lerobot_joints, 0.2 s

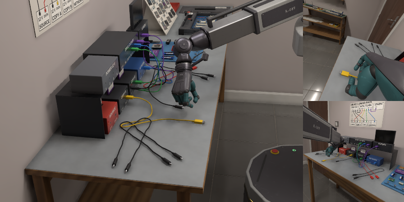R joints -43 76 173 41 -68 -50, 432 539 56, -38 -2 -93, 5 100 -4, 9, tips 17 28 104, 18 67 105, 6 36 87, -9 32 79, -18 33 70. Torso joints 697. Base. Camera 2 1821 777, 38 -80 -46, -91 -41 -4
{"j1.pos": -42.6, "j2.pos": 76.3, "j3.pos": 173.1, "j4.pos": 41.5, "j5.pos": -68.0, "j6.pos": -49.9, "grip.pos": 9, "thumb_x.pos": 17.4, "thumb_y.pos": 28.1, "thumb_z.pos": 104.0, "index_x.pos": 17.6, "index_y.pos": 67.4, "index_z.pos": 105.2, "middle_x.pos": 6.2, "middle_y.pos": 36.0, "middle_z.pos": 86.7, "ring_x.pos": -9.1, "ring_y.pos": 31.7, "ring_z.pos": 78.7, "little_x.pos": -18.5, "little_y.pos": 32.5, "little_z.pos": 70.3, "t1.pos": 696.6, "forward.pos": 0.0, "left.pos": 0.0, "turn_left.pos": 0.0}

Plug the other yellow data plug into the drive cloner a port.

{"j1.pos": -43.6, "j2.pos": 75.6, "j3.pos": 189.5, "j4.pos": 41.6, "j5.pos": -71.2, "j6.pos": -54.7, "grip.pos": 9, "thumb_x.pos": 17.4, "thumb_y.pos": 27.5, "thumb_z.pos": 104.0, "index_x.pos": 17.6, "index_y.pos": 67.7, "index_z.pos": 105.1, "middle_x.pos": 6.4, "middle_y.pos": 36.4, "middle_z.pos": 86.5, "ring_x.pos": -8.8, "ring_y.pos": 31.5, "ring_z.pos": 78.8, "little_x.pos": -18.1, "little_y.pos": 32.8, "little_z.pos": 70.7, "t1.pos": 696.5, "forward.pos": 0.2, "left.pos": 0.0, "turn_left.pos": 0.0}
